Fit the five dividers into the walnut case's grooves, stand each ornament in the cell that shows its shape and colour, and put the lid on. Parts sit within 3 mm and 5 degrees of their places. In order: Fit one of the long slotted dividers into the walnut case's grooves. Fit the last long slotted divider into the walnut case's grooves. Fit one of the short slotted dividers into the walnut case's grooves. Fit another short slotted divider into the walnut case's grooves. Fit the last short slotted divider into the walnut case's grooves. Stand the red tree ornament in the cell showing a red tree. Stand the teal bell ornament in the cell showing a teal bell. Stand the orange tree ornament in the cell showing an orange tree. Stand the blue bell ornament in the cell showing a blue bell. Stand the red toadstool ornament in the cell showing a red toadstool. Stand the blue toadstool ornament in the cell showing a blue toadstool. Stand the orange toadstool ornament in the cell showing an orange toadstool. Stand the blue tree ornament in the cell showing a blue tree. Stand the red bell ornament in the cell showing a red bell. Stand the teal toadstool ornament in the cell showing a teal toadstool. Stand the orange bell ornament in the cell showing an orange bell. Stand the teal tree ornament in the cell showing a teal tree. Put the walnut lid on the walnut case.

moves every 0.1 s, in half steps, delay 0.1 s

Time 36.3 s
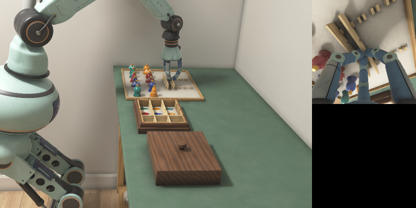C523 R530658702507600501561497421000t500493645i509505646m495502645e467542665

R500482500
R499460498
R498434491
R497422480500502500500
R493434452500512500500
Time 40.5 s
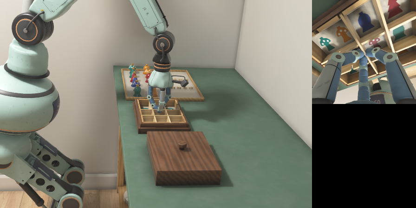C523 R515658611500600496423498436002t500492646i510506647m493502646e462527624

R500496500t500495500i504502499m494504500
R500490500t500495500i504502499m494504500
R500470500t500496501i502501500m495504501
R501452504t500497501
R501444527500496500500
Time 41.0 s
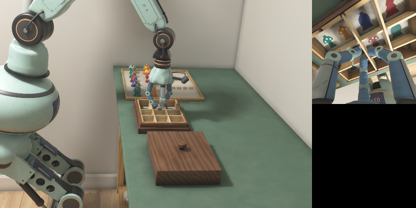C523 R515653611500600496423498436015t500485646i514509646m487507646e460525624

R505448555500490500500
R506466582500474500500t500499500
R508484601500456500500
R509496608500444500500m500501500
R509500608500438500500
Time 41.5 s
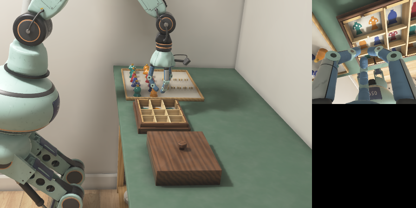C523 R517643631501600496441497419016t500484646i514509646m486507647e454520631

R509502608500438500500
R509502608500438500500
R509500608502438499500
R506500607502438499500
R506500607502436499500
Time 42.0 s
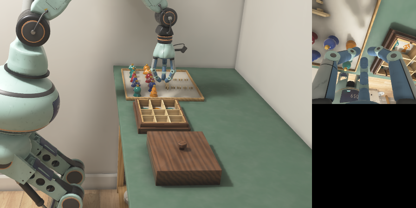C523 R519644660504600496496497400017t500484646i514509646m486508647e455522643

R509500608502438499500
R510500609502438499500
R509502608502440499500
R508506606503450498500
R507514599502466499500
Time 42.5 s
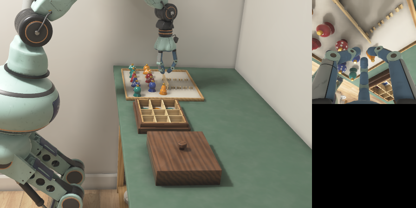C523 R521644687506600499547496412017t500484646i514509646m486508647e458527655

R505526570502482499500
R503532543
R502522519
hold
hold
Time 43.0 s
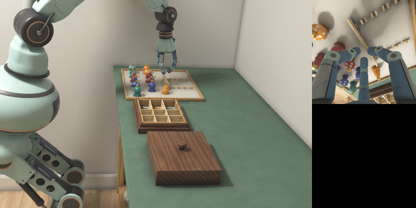C523 R522650704507600501561496421017t500483646i514509646m486508647e461535664

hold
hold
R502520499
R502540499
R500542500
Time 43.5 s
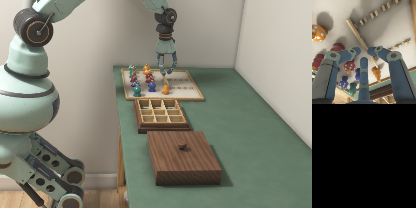C523 R523652703507600501561496421017t500483646i514509646m486508647e461535664

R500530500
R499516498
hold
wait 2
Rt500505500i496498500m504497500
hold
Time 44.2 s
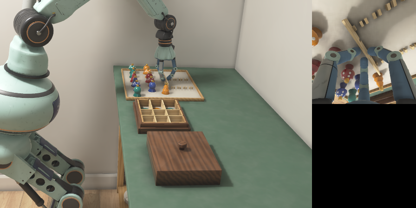C523 R523658703507600501561496421017t500483646i514509646m486508647e464539665

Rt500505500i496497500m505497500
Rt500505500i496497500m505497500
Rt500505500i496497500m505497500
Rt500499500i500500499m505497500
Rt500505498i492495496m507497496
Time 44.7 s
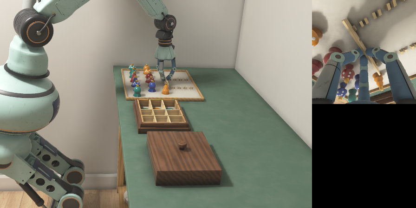C523 R523658703507600501561496421005t500490647i511506647m491504647e464539665

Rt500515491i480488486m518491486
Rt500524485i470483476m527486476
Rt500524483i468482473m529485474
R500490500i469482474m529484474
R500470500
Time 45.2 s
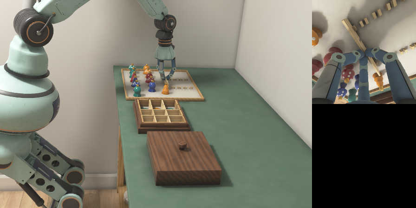C523 R523658703507600501561496421000t500493645i509505646m495502645e464539665

R499446496
R499424488
R497426464500492503500
R494444434500478503500
R492468412500460500500
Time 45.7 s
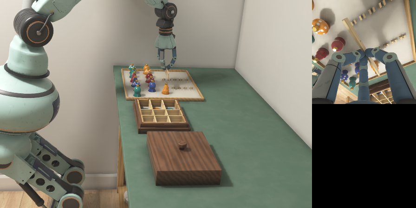C523 R522643700507600501563497422000t500494645i509505646m495502645e458530661

R490486401500442500500
R489498396498432501500
R490500393498428501500
R491500395498428501500
R490500393498426501500
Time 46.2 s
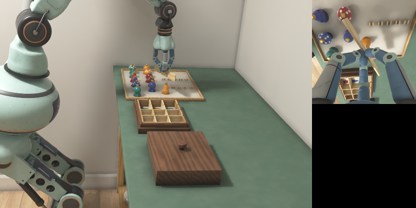C523 R519639673505600504593497464000t500494645i509505646m495502645e454521647

R489500396498426501500
R489500396498426501500
R489500396499428498500
R490500393499428498500
R489506396498438501500
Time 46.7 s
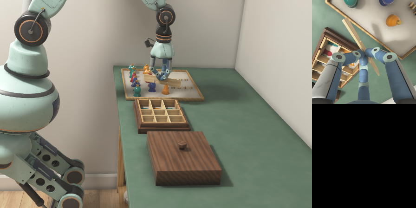C523 R517639645502600506595496531000t500494645i509505646m495502645e451518635

R490516401498458501500
R493530424497478500500
R496540452
R498534478
R499518493
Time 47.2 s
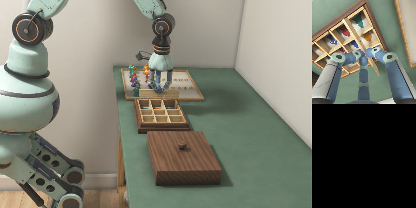C523 R514645622500600506579496561000t500494645i509505646m495502645e454520627

R499504498500500500500
hold
hold
R501508502496496498500
R501516504495494497500
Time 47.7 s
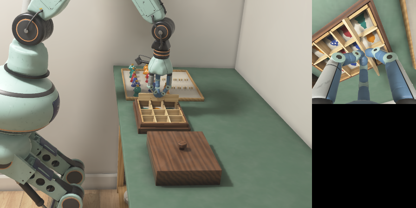C523 R514647621500600506579497561000t500494645i509505646m495502645e455521627

R500518503496496498500
R500520500
R502528499
R500534500
R500532500
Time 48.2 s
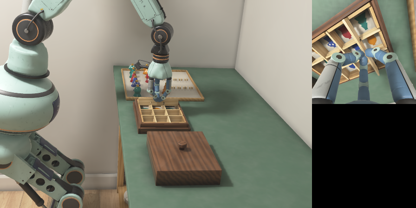C523 R514653622501600503578497563000t500494645i509505646m495502645e458523627

R500524500
R500512500
hold
hold
Rt500517489i476486482m523488482
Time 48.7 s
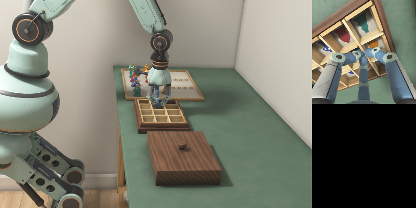C523 R514658622501600503578497563000t500494645i509506646m495502645e461526627

R500498500t500506497i491495495m508495495
Rt500499500i501500500m499500500
R500498500t500497500i502501500m497502500
R500496500t500496500i504502500m496503500
R500492500t500494500i505503499m494504500
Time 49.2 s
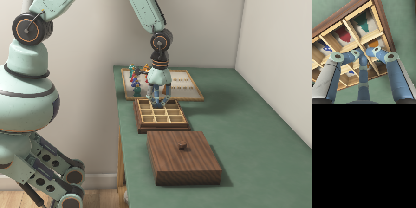C523 R514657622501600503578497563005t500490646i511507647m492503646e461526627

R500476500t500493501i504502500m494505501
R500456500t500496501i501501500
R500440503
R498436507i499499500
R497452515
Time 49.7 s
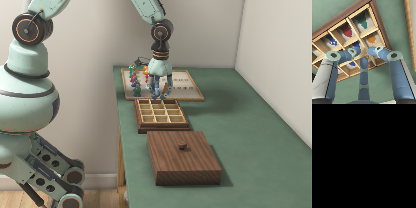C523 R514647622501600503578497563017t500484647i514509646m486508647e456521627

R493476521
R495492517
hold
hold
hold
Rt500496501i503502501m497502501
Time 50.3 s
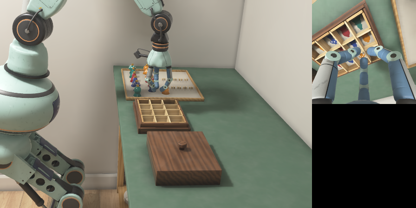C523 R513642625501600503578497563016t500484647i514508646m486508647e451517629

Rt500481505i517510505m484510505
Rt500460506i537521506m464521506
Rt500447500i548528500m452527500
Rt500455495i541524495m459524495
Rt500473494
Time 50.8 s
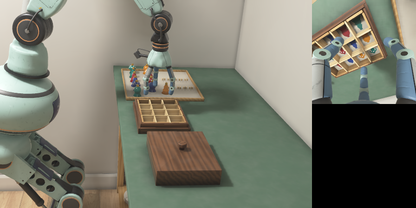C523 R513642625501600503578497563109t500436652i554531652m446531652e451517629

Rt500488496
Rm496502498
hold
hold
hold
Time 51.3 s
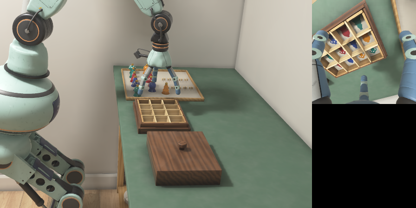C523 R513642625501600503578497563142t500418646i571541647m429541647e451517629

R493500521t500513501i490494500m510494500
R485500545
R478500569t500512500i491494500m509495500
R473500585498502501500t500506499i491495499m509495499
R469500596t500505500i491495500m509495500
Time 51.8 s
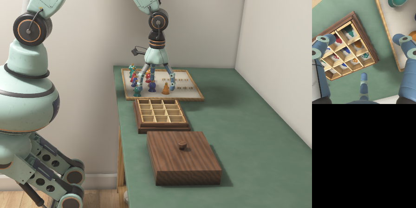C523 R510642637501600503578498563122t500432647i560534647m440535647e450516632

R470498598t500505500i490495500m510494500
R467500597500500500500t500506500i490494500m510494500
R469500596t500507500i490494500m510494500
R470500598500502500500t500508500i490494500m510494500
R470500598t500508500i490494497m510494497
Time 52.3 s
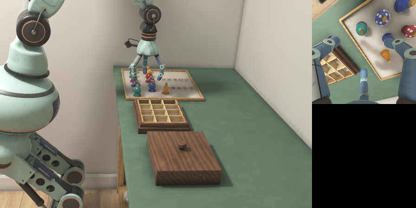C523 R501642663501600501578498562092t500441647i545526647m455526647e446515642

R469500596t500508500i490494493m510494493
R469500596500500503500t500508499i490494489m510494489
R470500598t500508500i489494489m511494489
R470504598500502500500t500512494i490494493m510494493
R471514592t500512490i491495496m510495496
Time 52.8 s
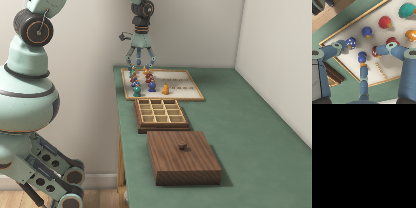C523 R493642690500600500579500561058t500454646i528516635m472516635e444516652

R473524582t500512488i492495499m508495499
R482534558t500511491i495497499m505497499
R492538529t500509496i495497500m505497500
R497524510t500507498i496498500
Rt500505500
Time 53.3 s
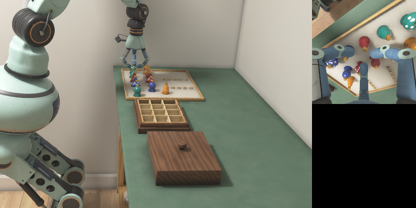C523 R488649705500600499580500561032t500471633i519511633m481511633e447522663

R499500498t500505500
Rt500502499m501500499
R500504500t500504498i495497497m505497497
R500518500t500501499i498499499m502499499
R500532500t500504498i495497496m506497497
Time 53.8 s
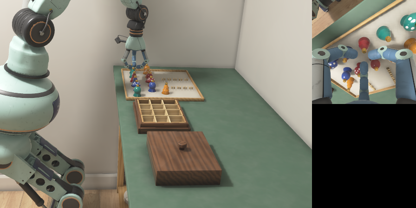C523 R488650705501600500580499561020t500479631i514508632m486508631e447522664

R501534502t500500501i501500501m499500501
R500524500t500503500i498499499m502499499
R500512500t500501501i504502502m496502502
Rt500501501i503502502
hold
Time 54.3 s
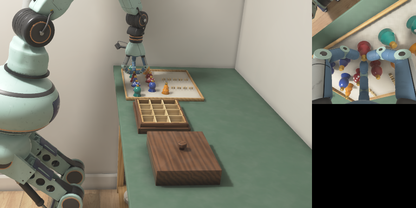C523 R488657706501600500579500561017t500481632i514508631m486508631e450526666

R500500500
Rt500505500i496498500m504498500
hold
Rt500505500i496497500m504498500
Rt500504500i496497500m504498500
Rt500504500i496497500m504498500
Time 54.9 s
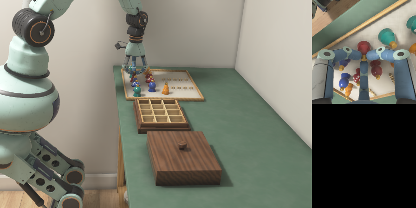C523 R488657706501600500579499561012t500486632i512507633m488507632e450526666

Rt500502500i498499500m504498500
Rt500501498i497499497m502498498
Rt500504496i493497494m505497495
R500498500t500506495i491495492m508495492
R500480500i492495494m508496494
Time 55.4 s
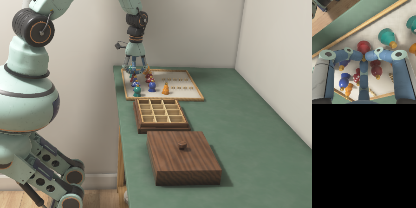C523 R488657706501600500579499561007t500488632i510506632m490506632e450526666

R502458499t500505497
R504436492
R508424478
R519438447
R529460421
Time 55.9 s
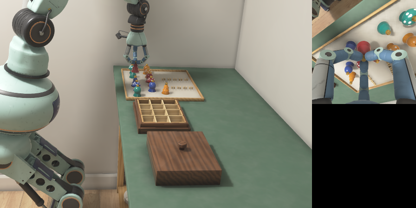C523 R489644703501600500579499561006t500488632i510505632m490506631e445519660

R536482407
R537496402
R539500401
R539500401
R537500399
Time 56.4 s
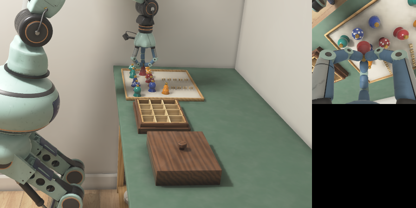C523 R499639676500600501579499561006t500488632i510505632m490506631e444515648

R537500399
R539500401
R539500401
R539500401
R537500402
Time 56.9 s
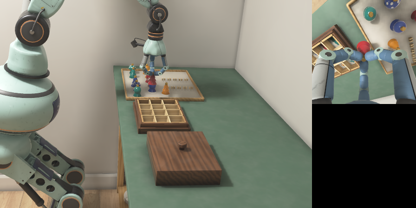C523 R509639649500600501579499561006t500488632i510505632m490506631e447515639

R539500401
R539502401
R537502402
R537500399
R539500401
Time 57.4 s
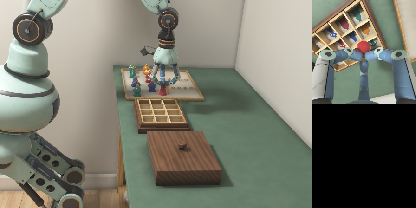C523 R519639624500600501579499561006t500488632i510505632m490506631e453519629

R539500401
R537502402
R534506407
R527514428
R518520452
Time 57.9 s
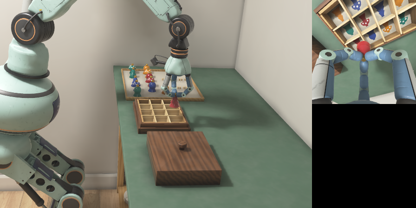C523 R529640595500600500579500561006t500488632i510505632m490506631e461526618

R510514477
hold
hold
hold
R498522501
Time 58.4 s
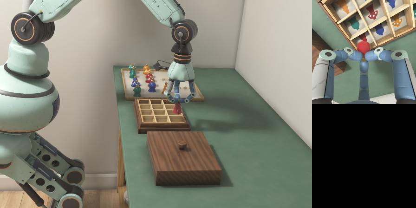C523 R531642591501600500579500561006t500488632i510505632m490506631e463530615

R498542501
R501554502
R501556502
R500544500
R499528498
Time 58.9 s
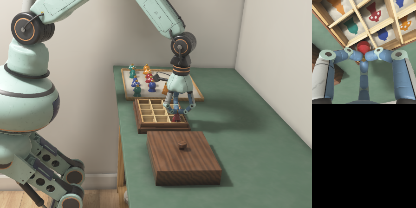C523 R531653591500600500579500561006t500488632i510505632m490506631e467535614

R500512500
R500504500
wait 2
R500500500t500503499i496497498m504498498
Rt500500499i499500500m501500500
Rt500498500i502501500m498501500
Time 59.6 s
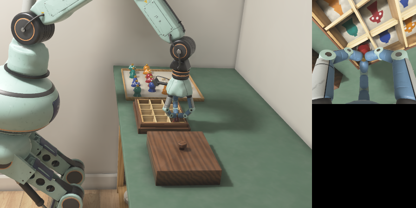C523 R531656591501600500579500561007t500488632i510505632m490506631e469536613

Rt500496500i504502500m496502500
Rt500495500i504502500m496502500
Rt500497500i504502500m497502500
Rt500498500i503502500m498501500
Rm498501500
R500488500t500499501
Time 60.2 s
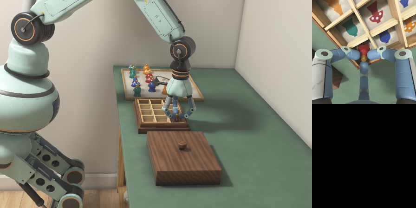C523 R531657591501600500579500561017t500483632i515508632m486508632e469536613

R500468500m499501501
R493456511
R482462532
R469474558
R460486578
